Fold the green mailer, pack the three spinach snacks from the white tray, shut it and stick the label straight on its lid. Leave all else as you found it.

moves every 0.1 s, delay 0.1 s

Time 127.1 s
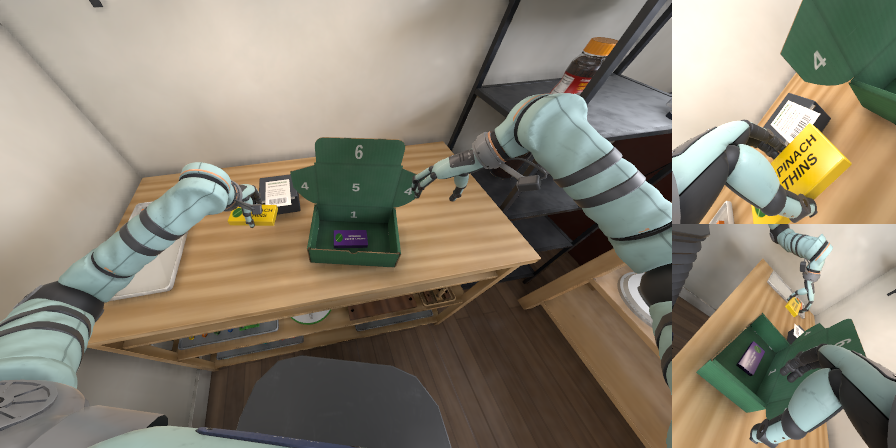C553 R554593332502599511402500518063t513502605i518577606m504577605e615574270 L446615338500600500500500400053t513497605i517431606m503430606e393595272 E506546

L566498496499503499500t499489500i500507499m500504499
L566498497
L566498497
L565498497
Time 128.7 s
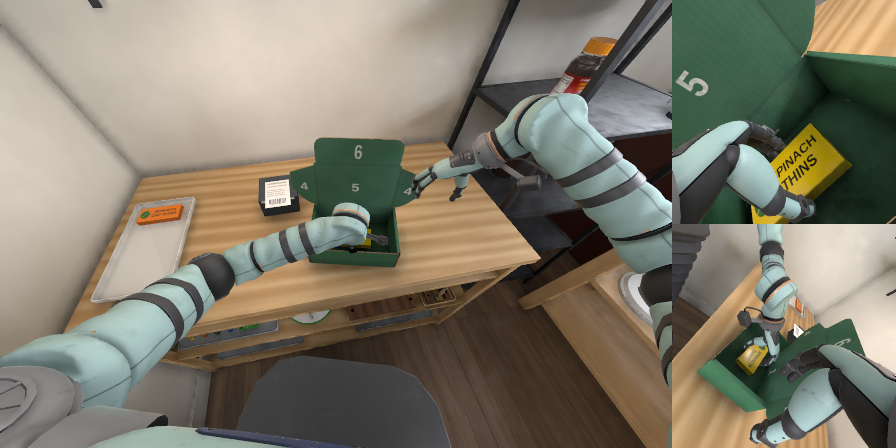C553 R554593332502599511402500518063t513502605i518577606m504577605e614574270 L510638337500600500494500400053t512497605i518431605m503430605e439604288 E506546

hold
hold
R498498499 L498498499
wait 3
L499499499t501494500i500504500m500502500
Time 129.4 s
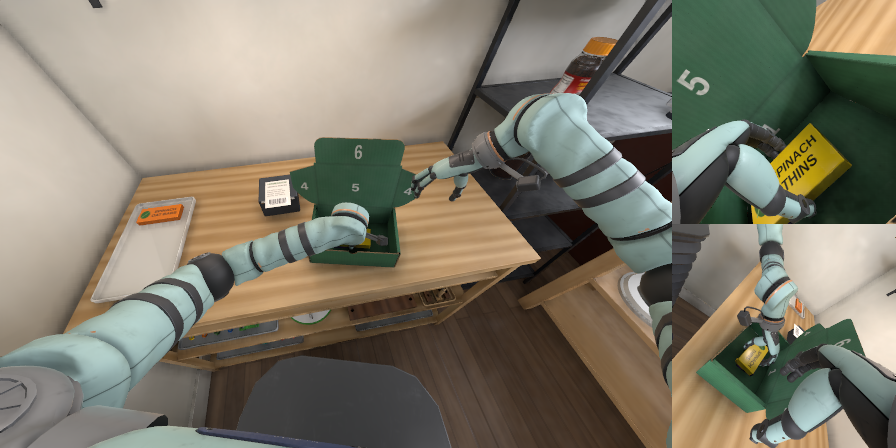C553 R553593332502599511402500518063t513502605i518577606m504577605e614574270 L510638337500600499494499400054t512497605i518431605m503430605e438604288 E506546

Lt501500500i500501500m500501500
L499499499t500501500i500499500m500499500
L499499499t500501500i500498500m500498500
Lt499501500i500497500m500497500
L499497499t499502500i500497500m500497500
L499485499t500508500i500488500m500489500e499494505
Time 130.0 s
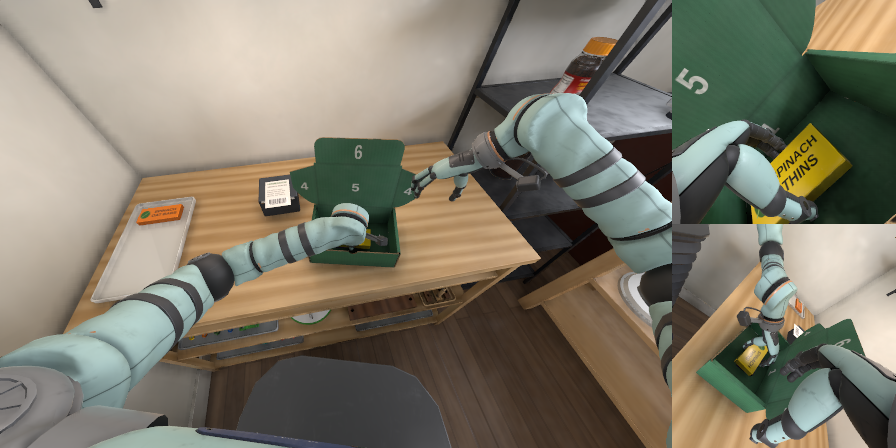C553 R553593332502599511402500518063t513502605i518577606m504577605e614574270 L510639337500600499494499400058t512499604i518429605m503428605e438604288 E506546

L499472499t501511499i500487500m500484500
L499463499i500488500m500486500
L497459498i500492499
L482462498
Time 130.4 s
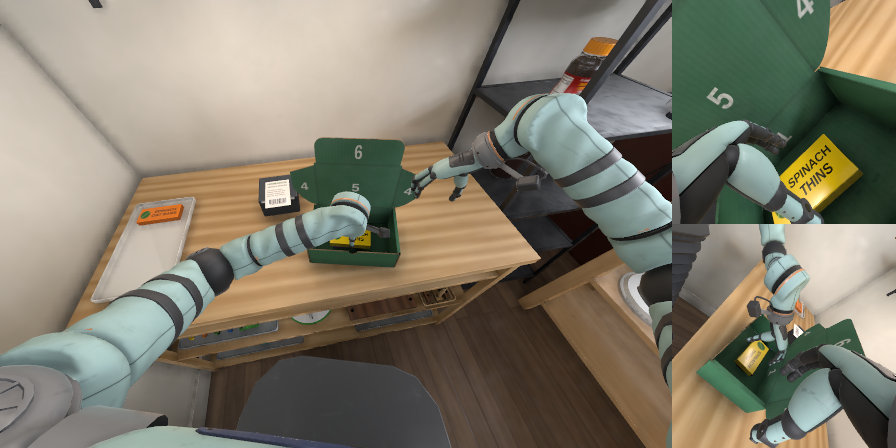C553 R554593332502599511402500518063t513502605i518577606m504577605e614574270 L510629337500600500494500400081t513509604i518415605m503413606e439601290 E506546

L465469498e474494502
L448482499
L437493500
L433497500
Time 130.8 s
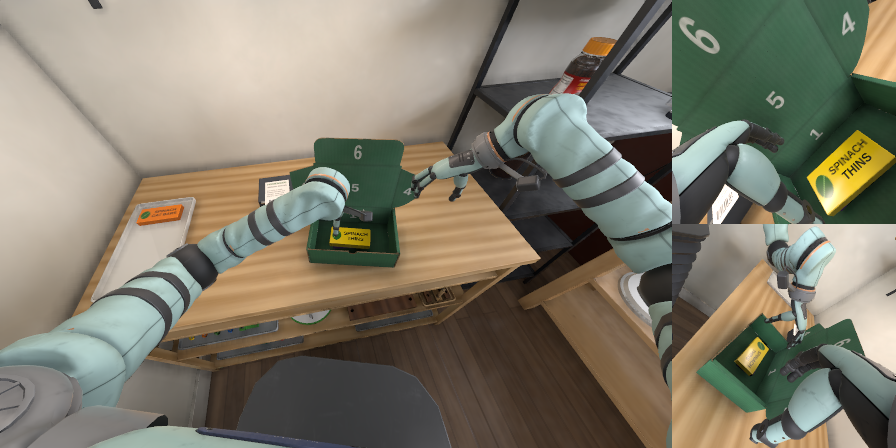C553 R553593332501599511402499518063t513502605i518577606m504577605e614574270 L496616336500600500494500400081t513511603i518411604m503411606e428600290 E506546

L433498500
L433498501500499501500
L434498504500499503500
L437499511500498505500
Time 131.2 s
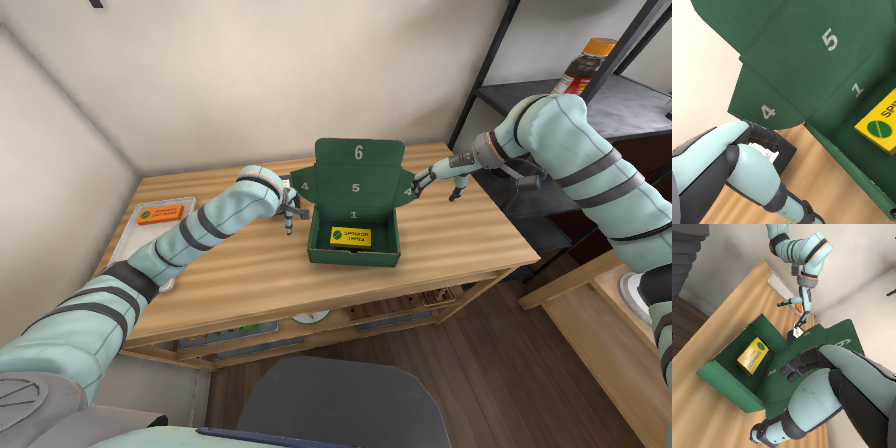C553 R554593332502599511402500518063t513502605i518577606m504577605e615574270 L467615336500600500494500400081t513511603i518411604m503411606e404598280 E506546

L439500518500496507500
L439500521499495509500
L440499522500495509500
L440500522500495509500
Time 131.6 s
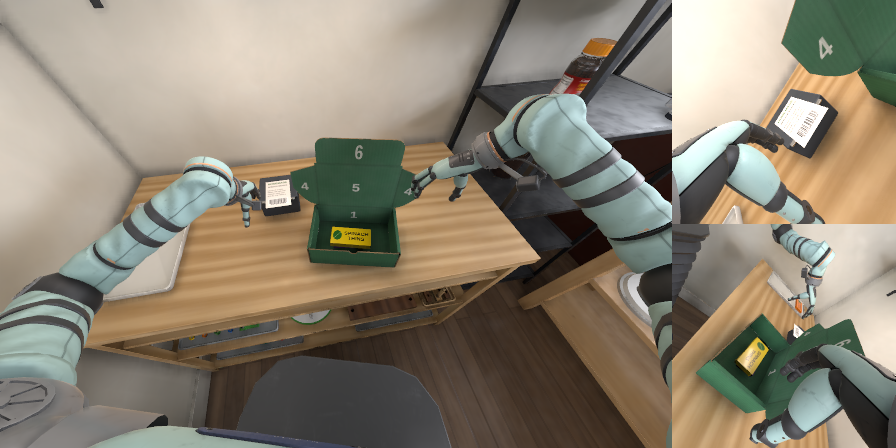C553 R554593333502599511402500518063t513502605i518577606m504577605e615574270 L440615344491600499499499400081t513511603i518411604m503411606e390590272 E506546

L440500521500495509500
L440499521500495509500
L441500521500495509500
R500499499 L441500522501495510500
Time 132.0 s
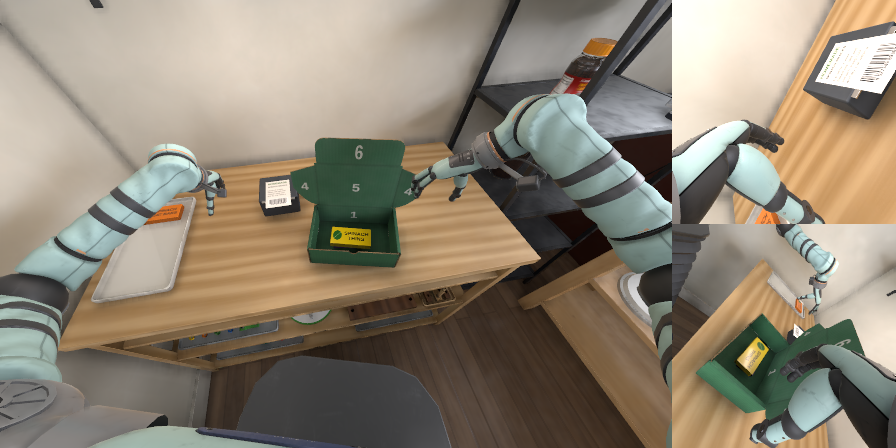C553 R554593333502599511402500518063t513502605i518577606m504577605e615574270 L412616353478598497506498400081t513511603i518411604m503411606e384584269 E506546

L440500522501495509500
L439502518500496508500
L439506512500497507500
L440512503
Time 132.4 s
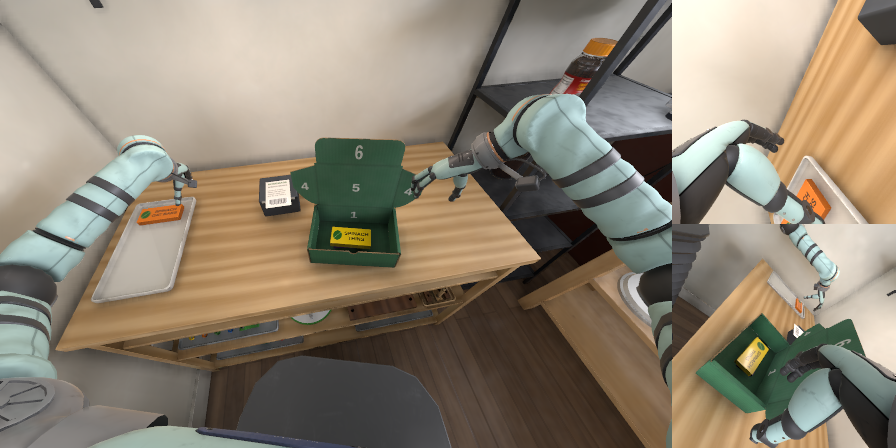C553 R554593333502599511402500518063t513502605i518577606m504577605e615574270 L388617361468595495513499401081t513511603i518411604m503411606e383580270 E506546

L442517494501499502500
L453515492
L467511494
L483505497
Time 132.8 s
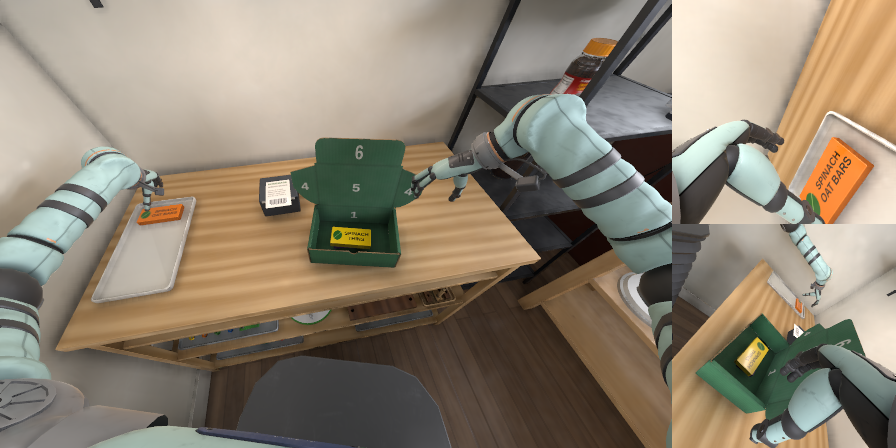C553 R554593332502599511402500518063t513502605i518577606m504577605e615574270 L362623362464593494515499401081t513511603i518411604m503411606e381579267 E506546

L496501498
hold
hold
hold
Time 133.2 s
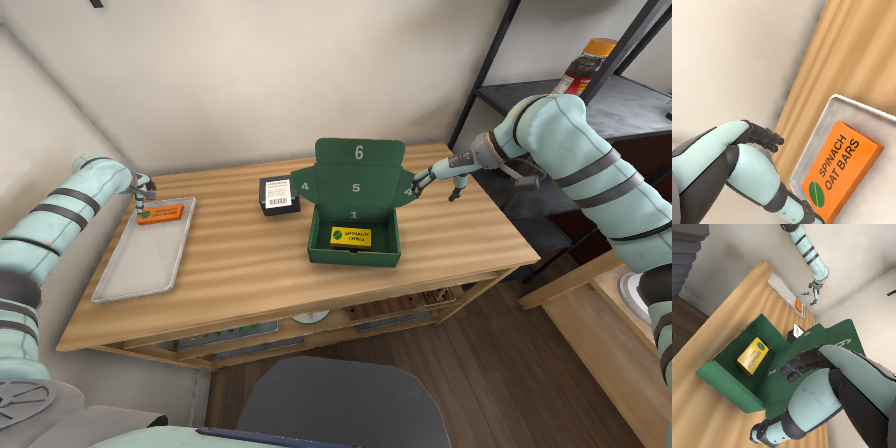C553 R554593333502599511402500518063t513502605i518577606m504577605e615574270 L355625361463593494515500401081t513511603i518411604m503411606e381579267 E506546

hold
L502498499
R502499499
hold
hold
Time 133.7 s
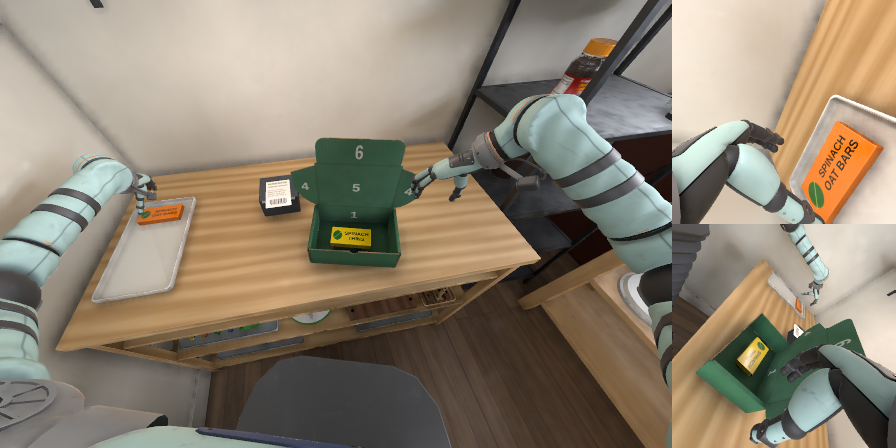C553 R554593333502599511402500518063t513502605i518577606m504577605e615574270 L356625361463593494515500401081t513511603i518411604m503411606e381579267 E506546

R501498498
hold
L501504498t500495501i500508501m500504499
L501514499500498500500
L500522499500497500500t500493501i500507501m500505500
L501525499t500493500i500505500m500506500
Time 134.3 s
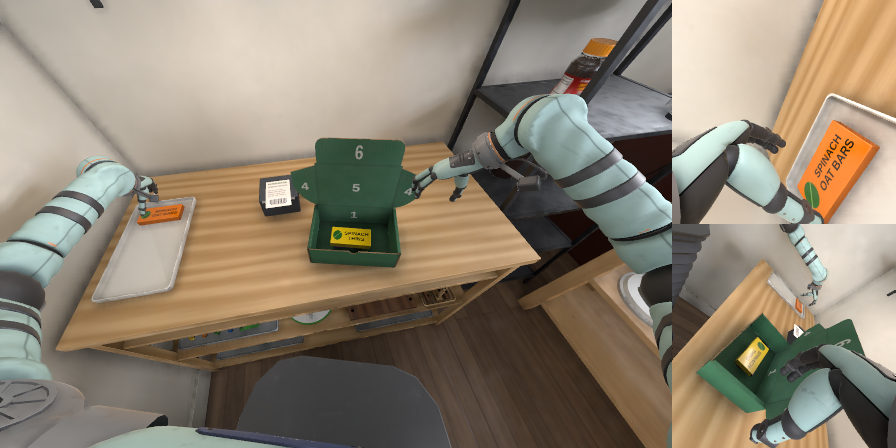C553 R554593332502599511402500518063t513502605i518577606m504577605e615574270 L356629361463593494516500401079t513507604i518418605m503414605e382581268 E506546

L501523499t500494500i500505500m500506500
L501520499t500495500i500504500m500505500
L501514499t500494500i500504500m500505500
L501505499t500494500i500505500m500505500
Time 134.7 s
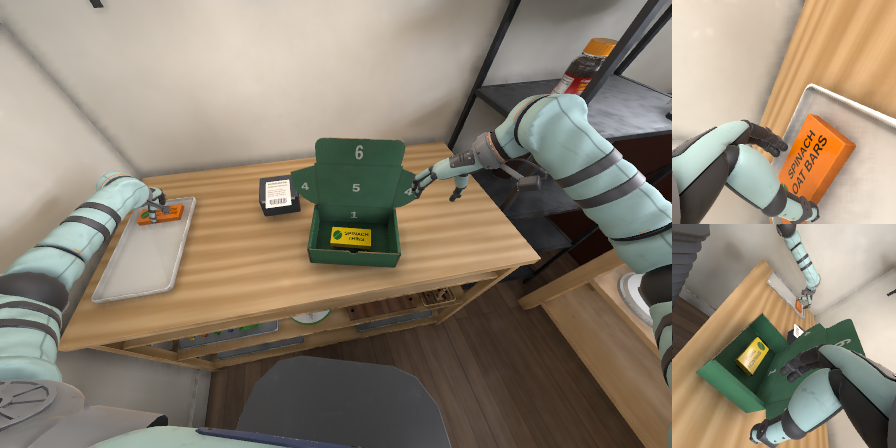C553 R554593332502599511402500518063t513502605i518577606m504577605e615574270 L356639361463593493518500402066t513500604i518423605m503420605e385585269 E506546

Lt500494500m500505500
L501498499500499500500t500495500i500505500m500505500
Lt499500500i500499500m500505500
Li500499500m500502500
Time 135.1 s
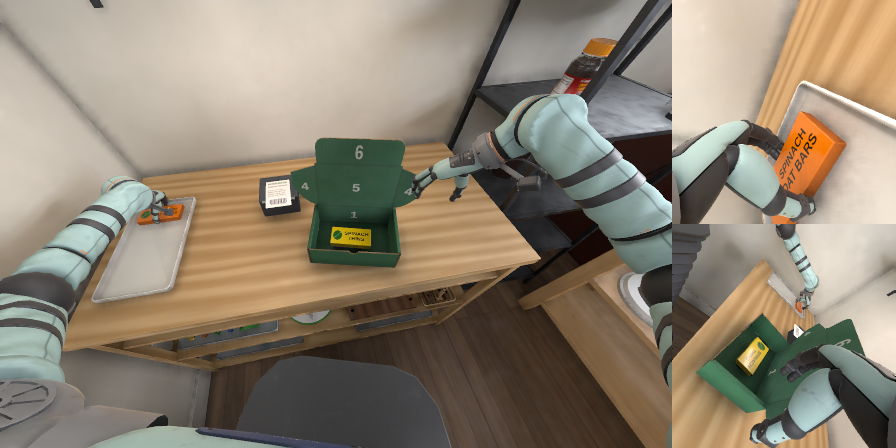C553 R554593332502599511402500518063t513502605i518577606m504577605e615574270 L356642361463593493518500402056t513495604i518427605m503426605e386586270 E506546

Lt500495500i500503500m501500500
Lt501489500i500506500m500501500
Lt501486500i500508500m500503500
hold
Li500508500m500505500
L500490498
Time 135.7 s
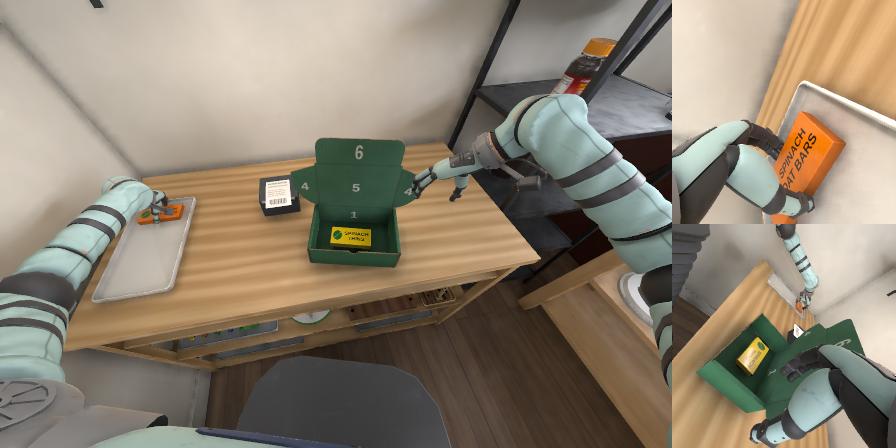C553 R554593332502599511402500518063t513502605i518577606m504577605e615574270 L356642361463593493519499402053t513493605i518427605m503427605e386586270 E506546

L500477498
L508466500
L521459502
L536460505
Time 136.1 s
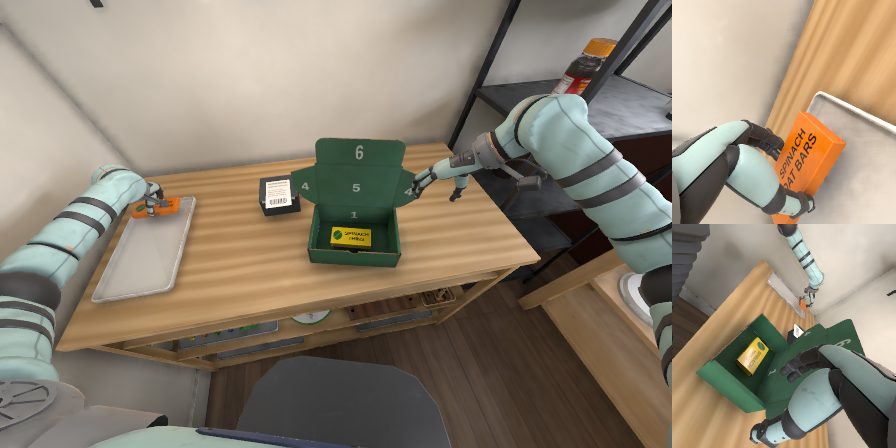C553 R554593332502599511402500518063t513502605i518577606m504577605e615574270 L357634361463593493519500402053t513493605i518428605m503428605e384583268 E506546

L552467508
L561473509
L564476508500501500500
L565481499500502500500
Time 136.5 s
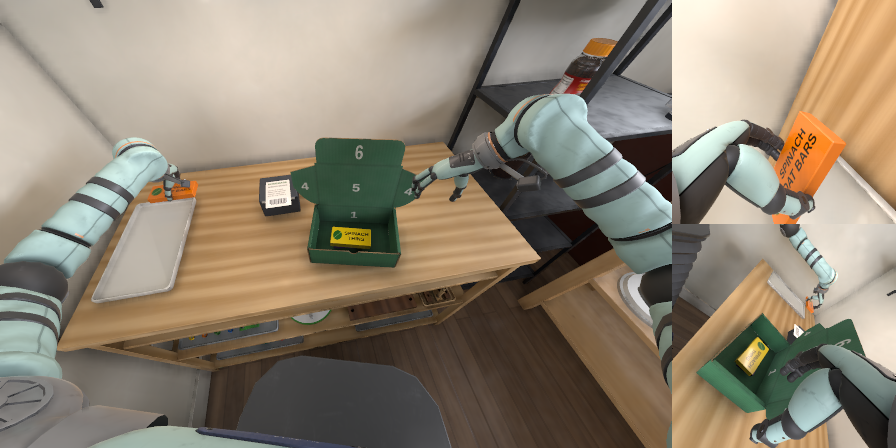C553 R554593332502599511402500518063t513502605i518577606m504577605e615574270 L377620365463593493519500402053t513493605i518428605m503428606e385582272 E506546

L564488486500504500500e509508507
L564494477500505500500e507510502
L563497472500506499500
L563498471499506499500
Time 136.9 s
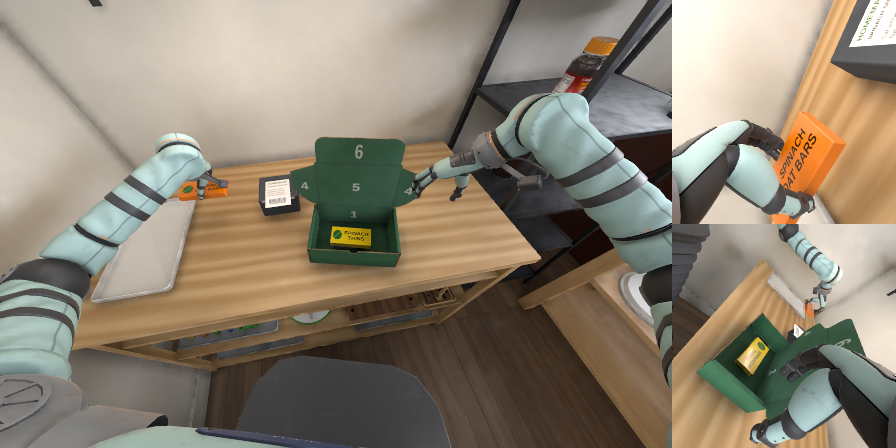C553 R554592332502599511402500518063t513502605i518577606m504577605e615574269 L408614359462593496512501401053t513493605i518428605m503428606e389585275 E506546

L563500471499506500500
L563500471499507500500
L563499471500507499500
L563498471500506499500
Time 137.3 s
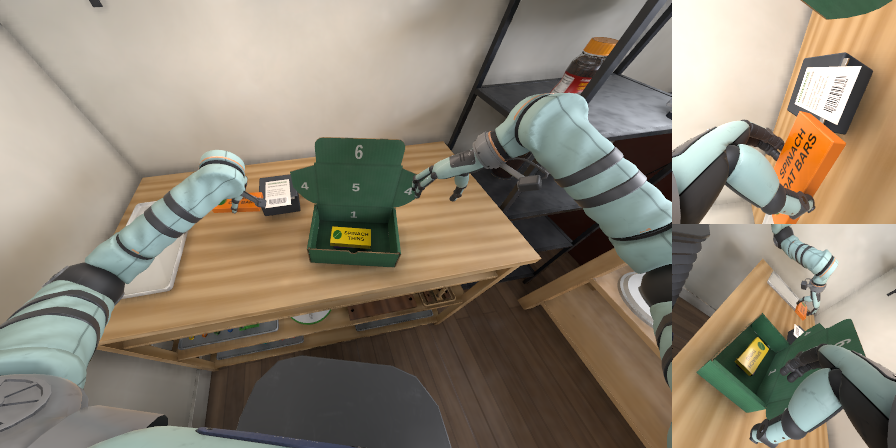C553 R554593332502599510402500518063t513502605i518577606m504577605e615574270 L435614347462592499502500400053t513493605i518428605m503428606e396593277 E506546

L563499472499506500500
L564499477499505500500
L566498485e557515515
L567499491
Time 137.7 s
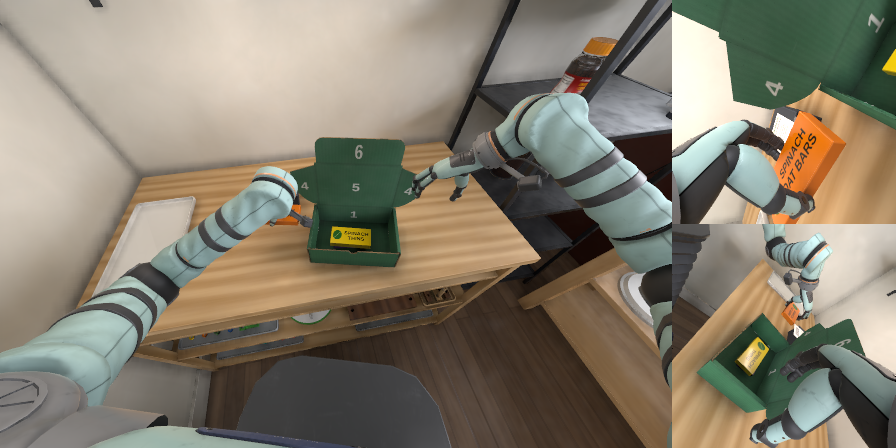C553 R554593332502599511402500518063t513502605i518577606m504577605e615574270 L463614337462593502495500400053t513493605i518428605m503428606e414602282 E506546

L567499495500501500500
L567498497
L567498497e555486511
L558506497e540480513
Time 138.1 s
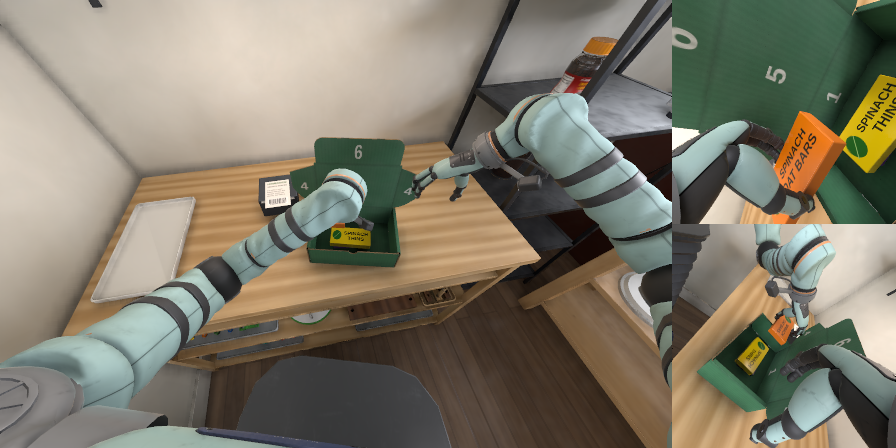C553 R554593332502599511402500518063t513502605i518577606m504577605e614574270 L493614336462592502494500400053t513493605i518428605m503428606e442605287 E506546

L544519499
L526530501
L510535501
L500531501
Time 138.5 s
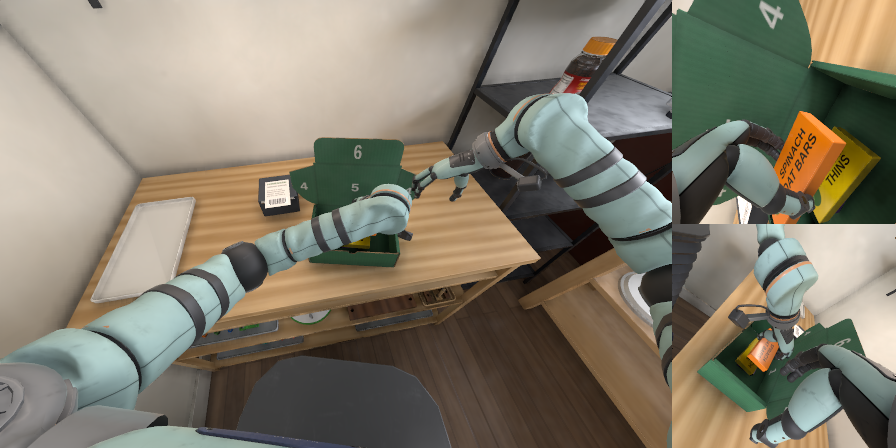C553 R554593332502599511402500518063t513502605i518577606m504577605e614574270 L511625336461592502494500400053t513493605i518428605m503428606e455598291 E506546

L497521501
L497511500
L498504499
hold
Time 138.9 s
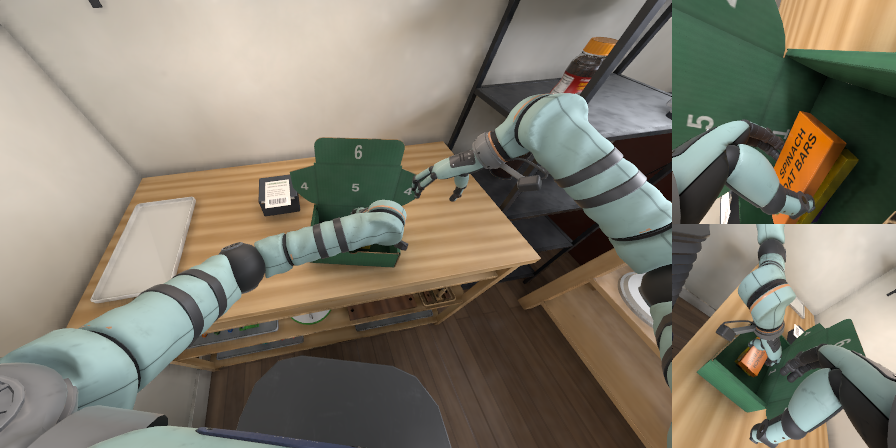C553 R554593332502599511402500518063t513502605i518577606m504577605e614574270 L511633336462592503494500400053t513493605i518428605m503428606e454599291 E506546

L499498499500500499500
L498498499
hold
hold
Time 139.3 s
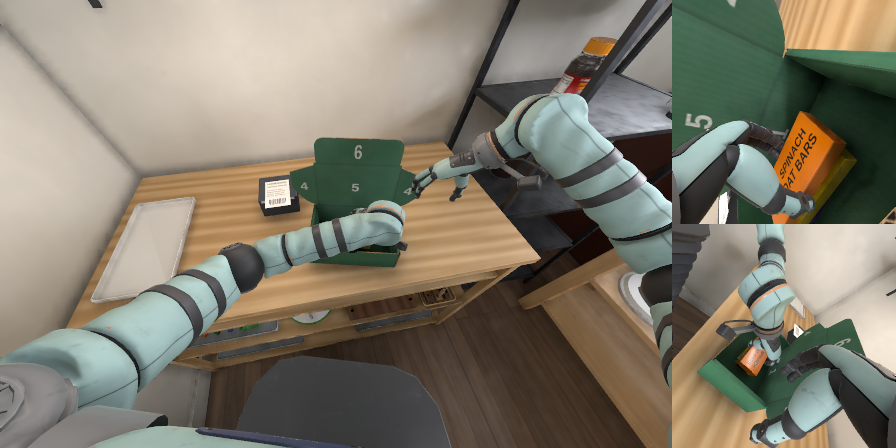C553 R554593332502599511402500518063t513502605i518577606m504577605e614574270 L511633336463593502494500400053t513493605i518428605m503428606e454599290 E506546

hold
R497498499 L498498499
L497498499
hold
hold
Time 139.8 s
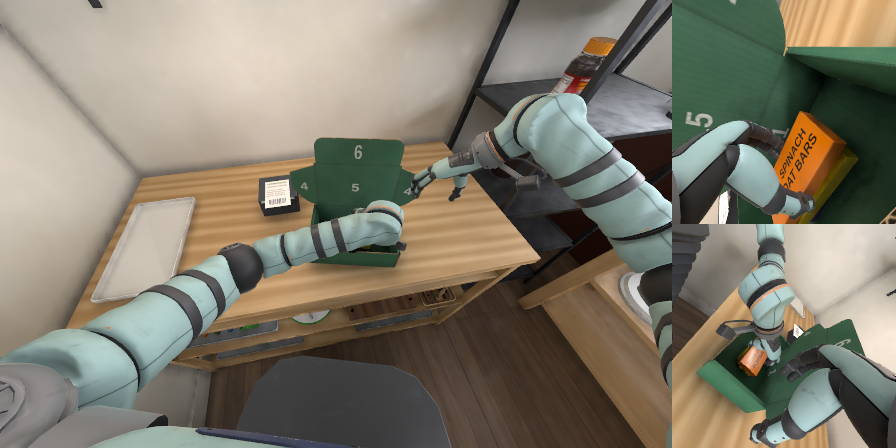C553 R553593332502599511402500518063t513502605i518577606m504577605e614574270 L510633336463593502494500400053t513493605i518428605m503428606e453599290 E506546

hold
L499499499t501494500i499504500m500502500
L499500499t500499500i500501500m500501500
Lt500501500i500499500m500499500
Lt500501500i500498500m500498500
Lt500502500i500498500m500497500
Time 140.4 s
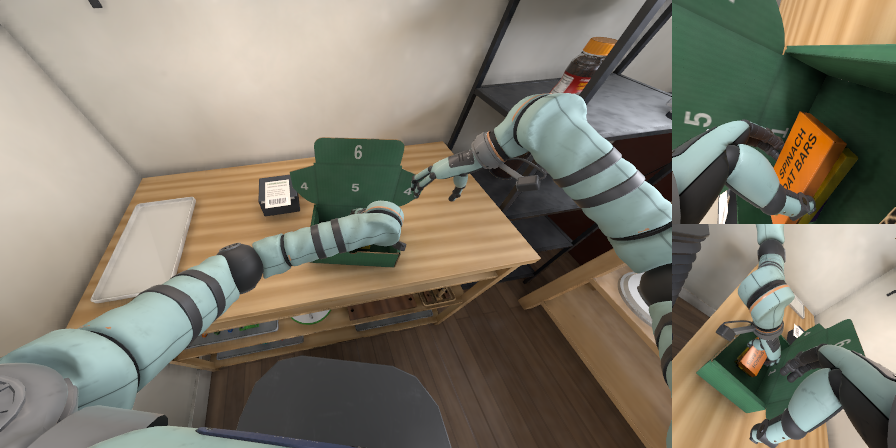C553 R553593332502599511402500518063t513502605i518577606m504577605e614574270 L510634337463593502494500400055t513494605i518427605m503427606e453599291 E506546

L499497499t500502500i500497500m500497500
L499487499t500508500i500493500m500493500e501495503
L499476498t500508500i500492500m500492500e502495504
L499467497e505496502
L497461497499502500500e503496503
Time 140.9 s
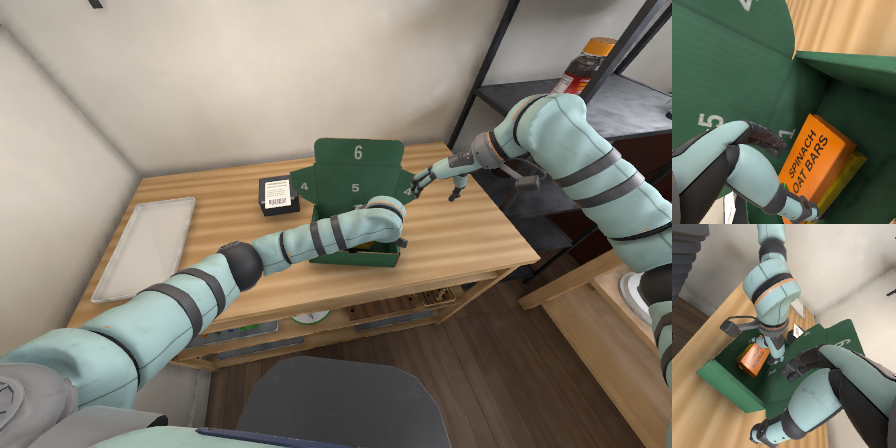C553 R553593332502599511402500518063t513502605i518577606m504577605e614574270 L510629336463593503494500400070t513502605i518419606m503419606e453598291 E506546

L489459498498511497500e481486513
L479461499497520494500e458482518
L471465499494527491500e445483512
L467470500493532489500e440488504
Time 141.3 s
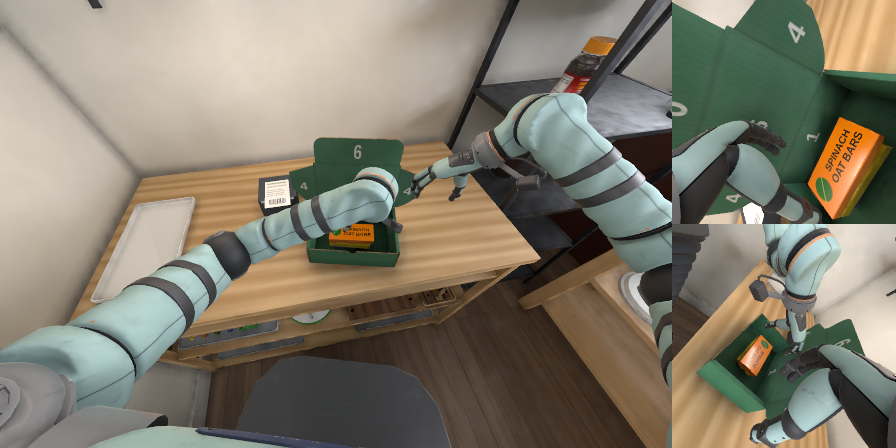C553 R553593332501599511402499518063t513502605i518577606m504577605e614574270 L507614336467594505482499402075t513504605i518417605m503417606e445594295 E506546

L467471501493534489500e443492496
L468472501494533490500
L475478504497529493500
R500498500500499500500 L481486508499525496500
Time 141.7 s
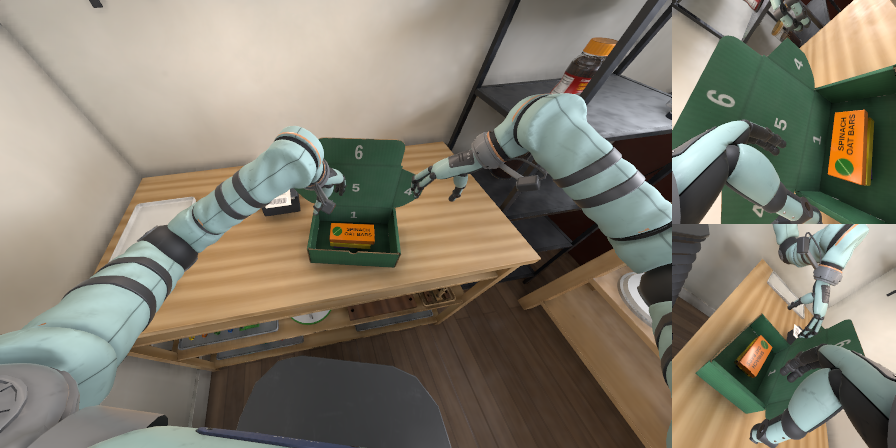C553 R553593332502599511402500518063t513502605i518577606m504577605e615574270 L493600336487599507433497425075t513504605i518417605m503417606e422590294 E506546

R498495507501494501500 L481487512500527497500
R496491515501488502500 L478486515501532498500e492496499
R493487524501482502500 L478485517501535498500e498493503
R491485529502479502500 L479485517501535498500e502487508
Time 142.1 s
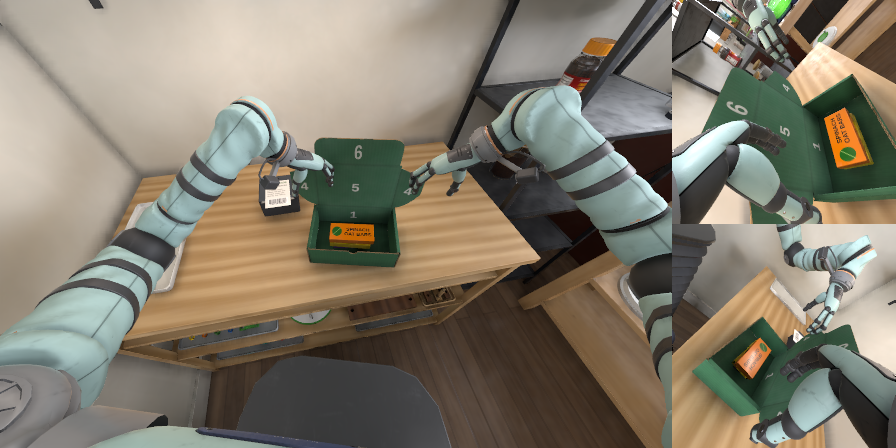C553 R552591336499599511400498509063t513502605i518577606m504577605e611573274 L484594342496599511408500461075t513504605i518417605m503417606e414588293 E506546

R491486525502481502500 L480484517501535498500e506481513
R493489517502486502500 L483484516502534498500e511476516
R497493508501493501500 L488486513502529498500
R499496501501498500500 L492488509501522498500
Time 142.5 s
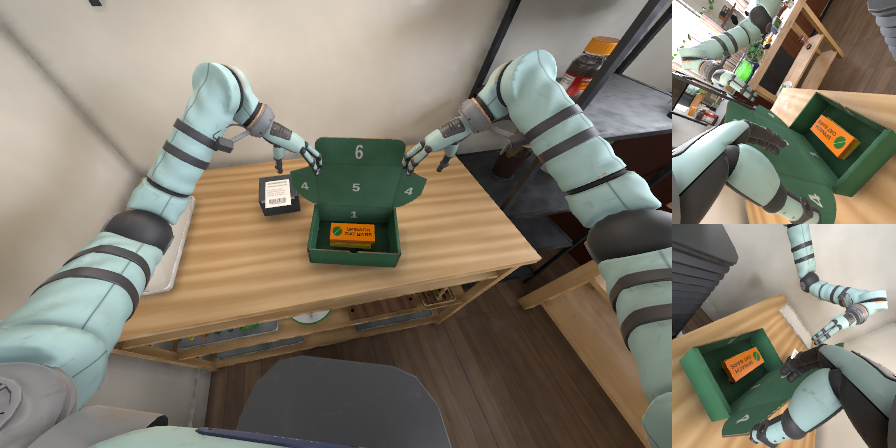C553 R549586347492599512402494481063t513502605i518577606m504577605e599567284 L476588349506599512401504513075t513504605i518417605m503417606e417580297 E506546

L496493504501512499500
hold
L500498499500500501500
hold
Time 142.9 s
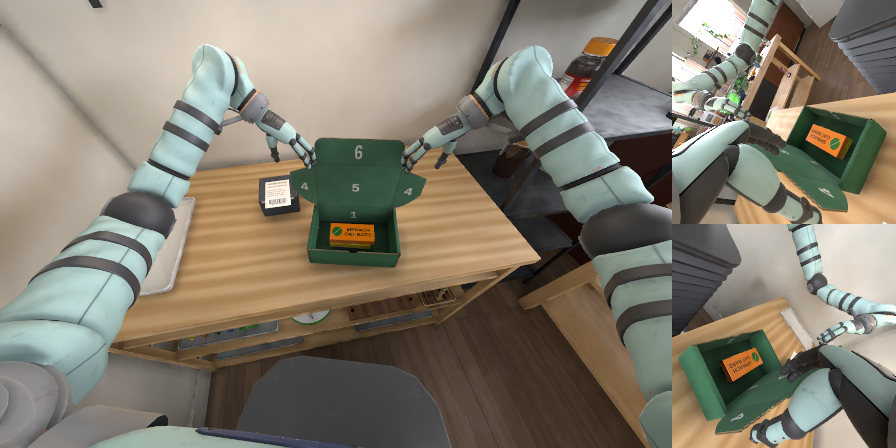C553 R548585348492599512402494479063t513502605i518577606m504577605e598566286 L474585352510599511406506534075t513504605i518417605m503417606e419575300 E506546

hold
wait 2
R501498498 L500499498
R502499498
R501499498
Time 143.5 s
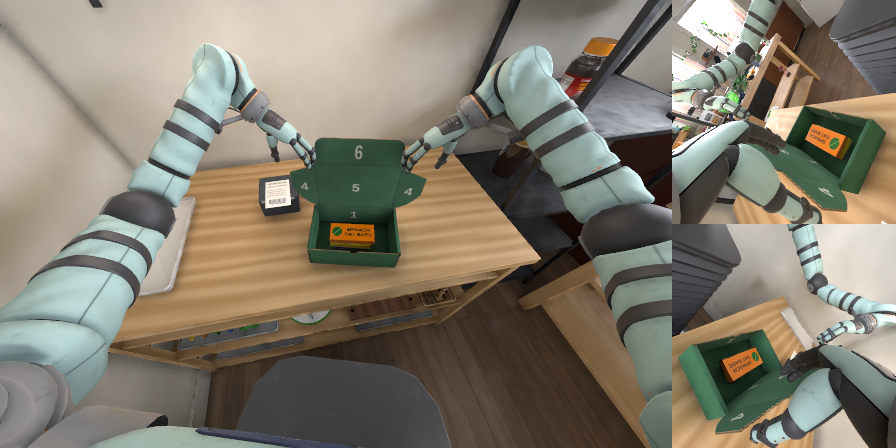C553 R549585348492599512402494479063t513502605i518577606m504577605e598566285 L474585352510599511406505534075t513504605i518417605m503417606e419575300 E506546

hold
hold
R493504505500495500500 L508504504500505500500t500498500i500502500m500502500
R487510510500490501500 L515510509500509499500t500496500i500504500m500504500
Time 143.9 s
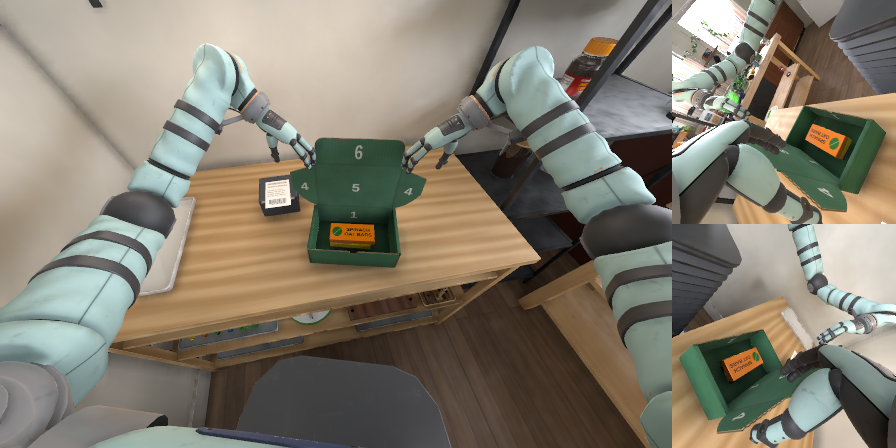C553 R549586348492599512403494478063t513502605i518577606m504577605e598566285 L474586353510599511406505535075t513504605i518417605m503417606e419575300 E506546

R488516512500491501500 L514516510500509499500t500496500i500504500
R490520510500493501500 L511520509500507499500t500496500i500504500m500504500
R494523505 L506523505500504500500t500493501i500505501
R499525501 L502524500t500499500i500501500
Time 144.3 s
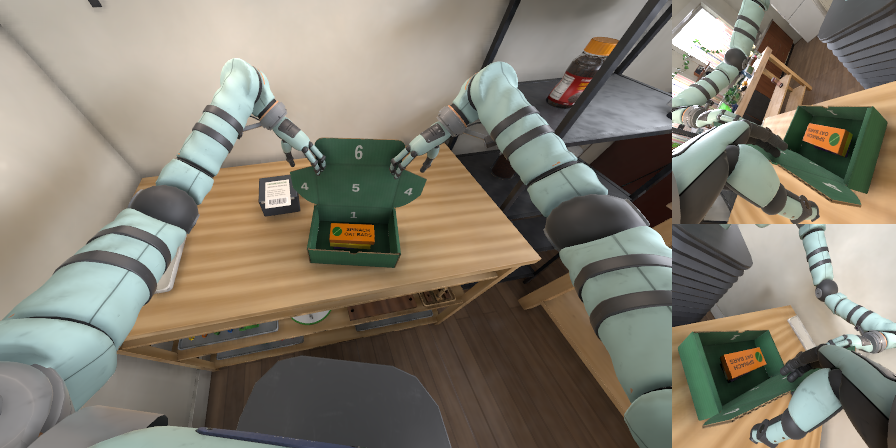C553 R543594353488599510406492466063t513502605i518577606m504577605e588567290 L480594357513599509411507546065t513499605i518422606m503421606e429574303 E506546

R500522497501505500500 L500523497501495500500t500494500i500504500m500502500
R500518495500512500500 L499519495501489499500t500485500i500509500m500505500
R500511492500520501500 L499511492500480499500t501479498i500513499m500508499
R499504489500527501500 L500504489499472499500t500507499i500495499m500499499e483529482
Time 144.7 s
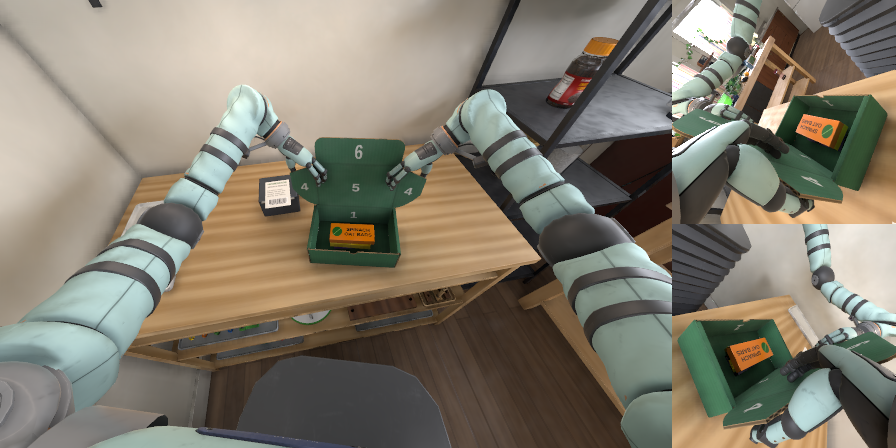C553 R543604352490599512403492478063t513502605i518577606m504577605e589574288 L480604356512599511407507535049t513489605i518430606m504424605e428582300 E506546

R495500488500531501500 L503500488500469499500t500516499e485528481
R491499489500531501500 L507500489500469499500t500521499i500490500m499497500e489523482
R486499491500528501500 L513499489500471499500t502514498m498497501e495518486
R481499493500525500500 L518499490500474499500m498496501e501514491
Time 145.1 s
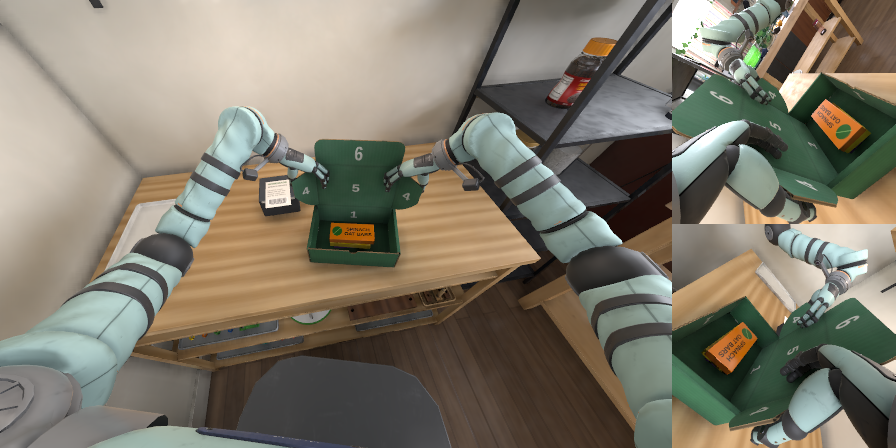C553 R541605348495599515403492523063t512501604i518577606m504576605e600582279 L482605352507599515401508491065t511501604i518423605m505425605e421593292 E506546

R477499495500520500500m499502500 L521499492500480500500e508510496
R477499497501513501500t502501500m499502500 L522499494500486500500t502500500m498496500
R478499499501508500500 L522499496500492500500t502497501m499499500
R480499500500504500500 L520499497500496500500t501490502i500503500m500502499
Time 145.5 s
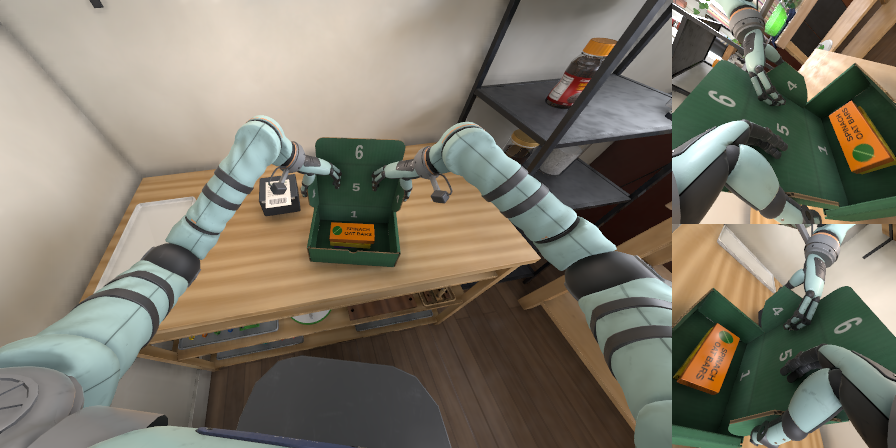C553 R532604347499599517412491547064t512501604i518577606m503577605e601583278 L491604349503599516407509465071t512506603i518422605m503424606e423597290 E506546

R488498500500502500500 L512499498t501485502i500506500m500503499
R498498499500499500500m499502500 L501499499501501500500t501486502i500506501m500503500
R514497498500492500500 L486497500501508500500t501491500i500504500m500503500
R527493497500487500500t502502501m500501500 L473493501500513500500t500503500i500495500m500496501
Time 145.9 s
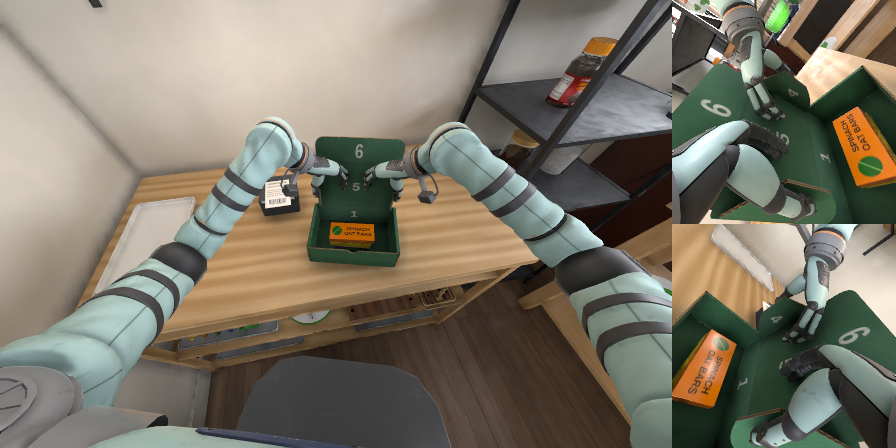C553 R528604346499599516412491547065t512500604i518577606m503578605e598583279 L494604349503599516407509465055t513495605i518428606m503427605e426598290 E506546

R526480494499491501500t502502501m501499500 L473480499499508499500t499506499m500495500
R514480495499498501500 L485480497t499507499m500496500
Rt500501500 L495490497
Lt501500500
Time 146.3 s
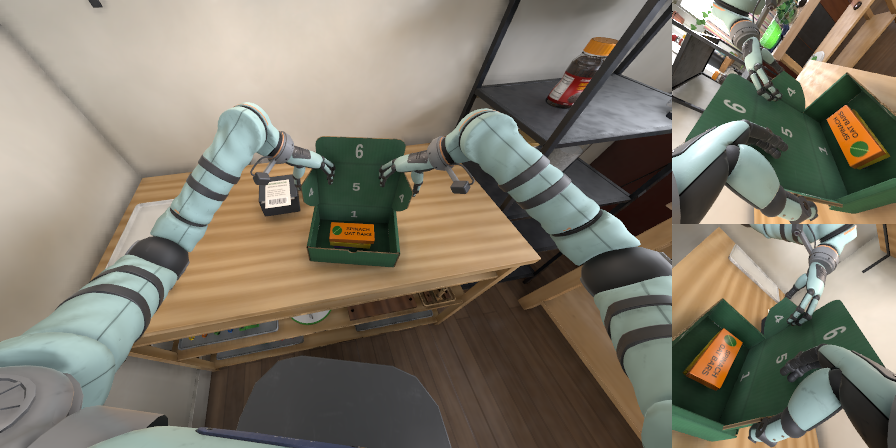C553 R537599345496599515408491538063t514501605i518577606m503578605e604579277 L486599349506599515404510474063t512499604i518423606m503423605e419593291 E506546

R500499499t499501500
R500498499 L500498499
R503482495500504501500t499500500 L496482496499497499500
R507460491499508502500 L490460491498492498500
R506463491499507501500 L491463491498493499500
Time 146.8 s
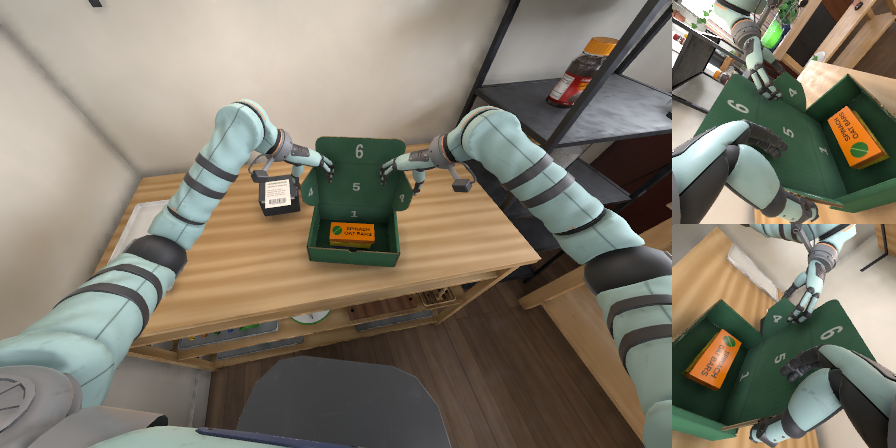C553 R538596344496599515409490541063t513502605i518577606m504578605e605578277 L485596348506599514404510472064t513499604i518423606m503423605e418592291 E506546

R503483494499503501500 L496483495499497499500t500499500
hold
L500499500500500500500
R500499500 L500499500
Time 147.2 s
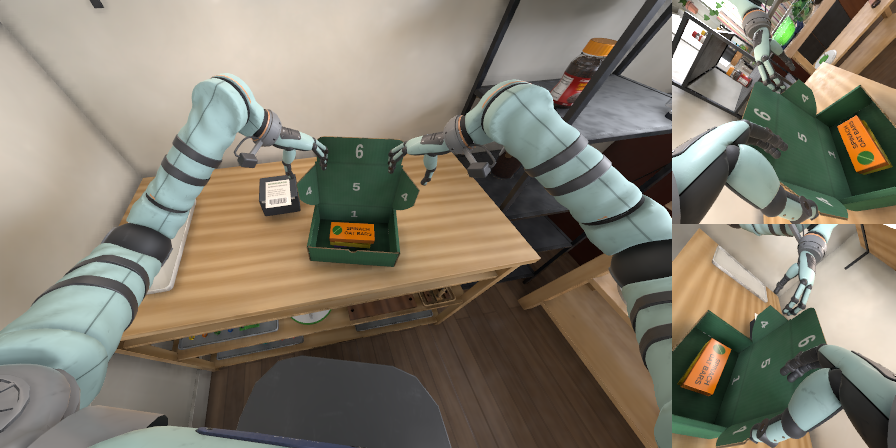C553 R539587343495599514412489546063t513502605i518577606m504578605e608572277 L483587346507599513407511466063t513499604i518423606m503423605e414586294 E506546

hold
R497496496503506503500 L492498499500498498500
R492494493507515508500 L481498501498494495500
R488492491511523513500e506521485 L472501504498490491500e487513486
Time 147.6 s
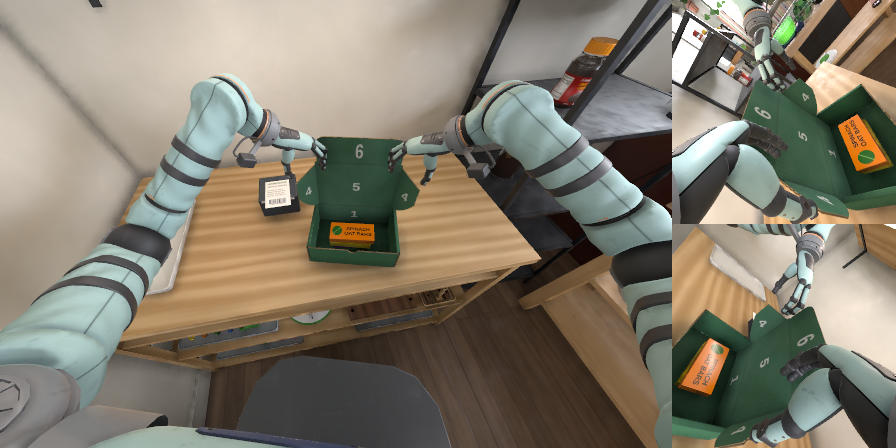C553 R539586342494599516414487549063t513502605i518577606m504578605e608573276 L481587346507599513407512465063t513498604i518423606m503423605e413586292 E506546

R485490491514528516500e500530485 L468503508499488489500e488519481
R482489492516529517500e489538489 L478509516502487487500
R481489495517529518500e475545494 L492516524505486486500
R481490505520529517500 L505519520506489489500
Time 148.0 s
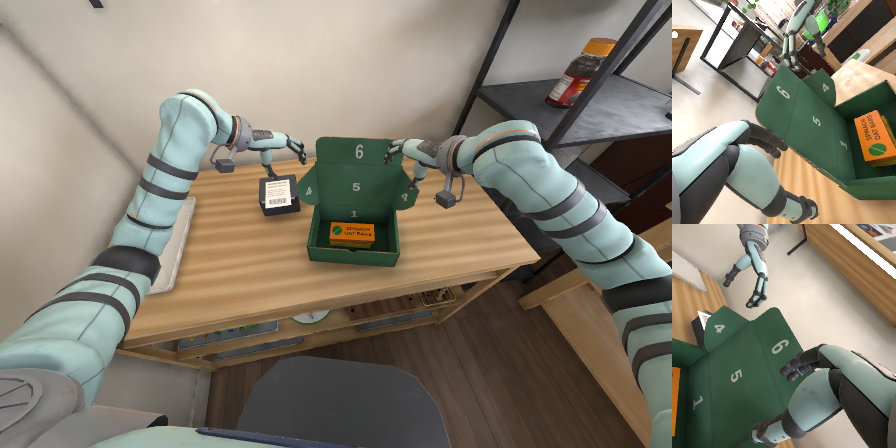C553 R533583340483591539445459572063t513502605i518577606m504578605e609585270 L471589351521597515418526450063t513498604i518423606m503423605e409594286 E506546

R479492516524527514500 L515517510504494495500
R478495525529524511500 L513510503502497498500
R477498532531521507500e449529498 L506503500
R481506525526515503500e465517498
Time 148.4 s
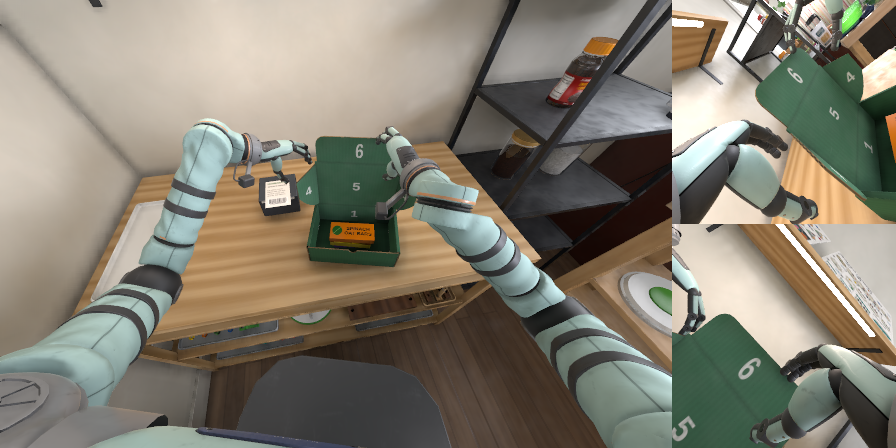C553 R524578347487566574488425565063t513502605i518577606m504577605e588605268 L474596357530593523427537443063t513498604i518423606m503423605e415603281 E506546

R489516512517507501500
R496518500513502500500
R499514491514501500500
R499513486514501500500
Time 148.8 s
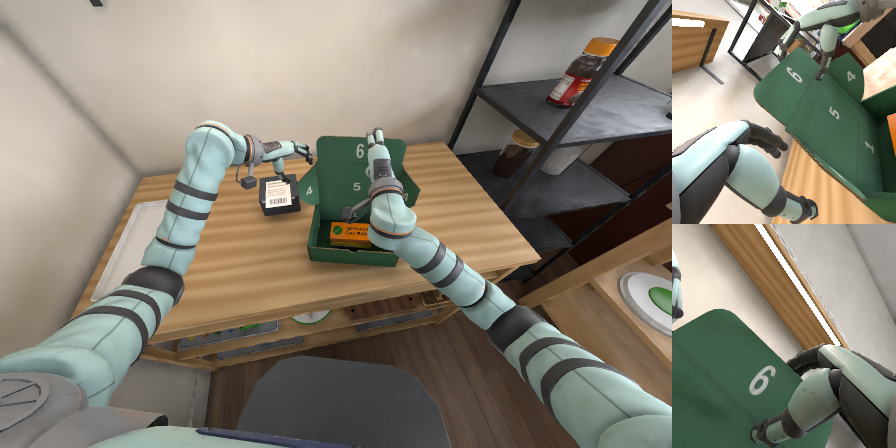C553 R519582355496541591499409541064t513502605i518580605m504577605e579612265 L475596357530593523427538443063t513498604i518423606m503423605e416603281 E506546

R499515486513500500500i500493501
R499518488511500500500i500489502
R500521490509500499500i500485503m500496500
R500524492506500499500i500480504m500492501
